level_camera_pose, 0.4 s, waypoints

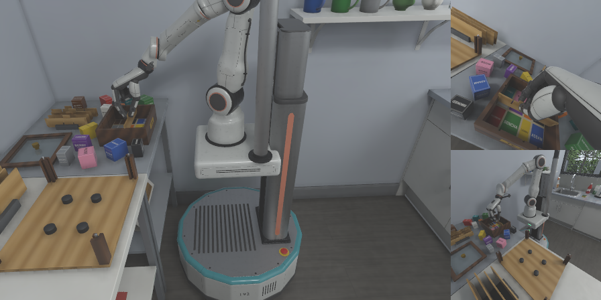R -413 557 1123, -5 98 -18, -100 -6 -4, 0, tips 21 57 176, 33 77 178, 8 77 177, -14 61 79, -31 59 72. Base. Camera 1441, -1 55 83, 100 1 0
R397639531495598482400494496000t500500500i500500500m500500500r500500500l500500500 B500500500

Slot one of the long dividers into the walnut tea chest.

R397642531496598482400495496000t504524490i497488495m500490494l501500500
